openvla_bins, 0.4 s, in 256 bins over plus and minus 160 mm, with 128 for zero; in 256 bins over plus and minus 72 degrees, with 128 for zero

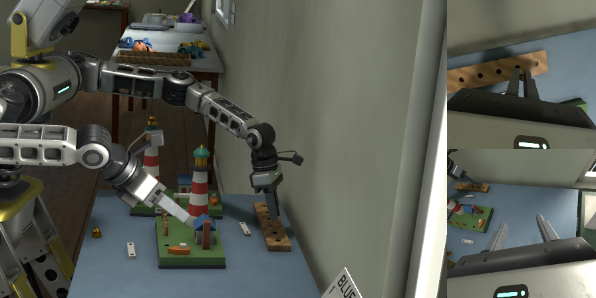R -94 113 1303, 63 56 53, 47 27 -84, 60. L 134 168 1802, 19 96 19, -34 24 -91, 11. Base. Camera 728, 6 -96 -28

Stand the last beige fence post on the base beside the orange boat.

128 128 128 128 128 128 139 80 103 79 126 153 135 1 128 128 128
